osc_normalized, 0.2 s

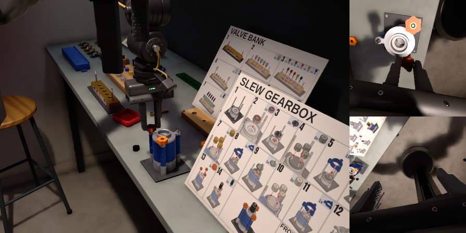R 367 -19 444, 0 0 -100, -25 -97 0, 110. L 392 389 119, 0 0 -100, -96 -27 0, 25. Camera 385 -447 567, 7 89 -46, 100 -9 -1

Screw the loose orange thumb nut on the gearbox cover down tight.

[0.000, 0.000, 0.000, 0.000, 0.000, 0.000, -1.00, 0.000, 0.000, -0.002, 0.005, 0.000, -0.666, 1.00]
